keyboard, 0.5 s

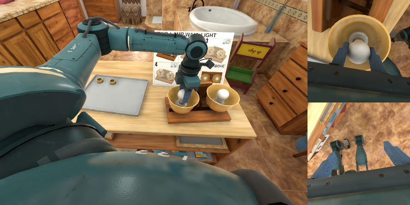R 333 227 58, 0 100 0, 79 0 -61, 110. L 128 380 372, 0 100 0, 13 0 -99, 46. Base. Head 38 49. Camera 510, 0 75 66, 100 0 0

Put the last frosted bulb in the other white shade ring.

L> f1 e58 x5
